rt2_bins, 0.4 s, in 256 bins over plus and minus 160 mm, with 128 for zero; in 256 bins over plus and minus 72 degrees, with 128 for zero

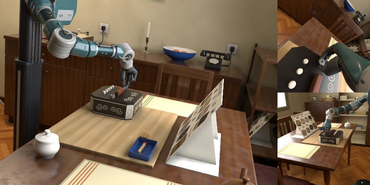R 461 83 876, 1 -1 -100, -14 99 -1, 16, tips 14 29 124, 24 61 125, 6 58 125, -10 41 57, -21 41 52. Base. Camera 1114 -1374 1321, -35 89 -28, 91 40 13

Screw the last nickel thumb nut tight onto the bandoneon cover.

0 129 127 128 128 128 60 252 129 129 128 128 128 128 128 128 128 127 129 128 128 128 128 128 128 128
